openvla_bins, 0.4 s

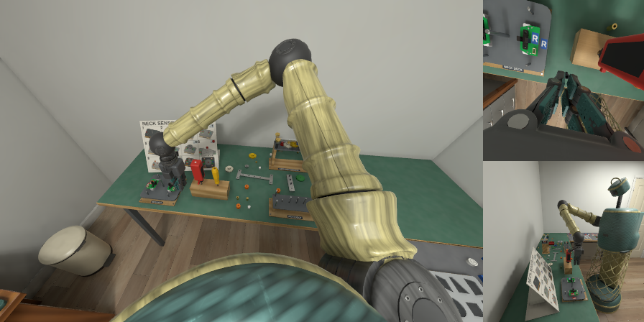R -278 107 735, 2 73 69, 98 13 -16, 8. Base. Head -24 44. Camera 726, 0 -72 -69

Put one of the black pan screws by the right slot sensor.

72 117 147 128 119 120 0 128 128 128 128 128
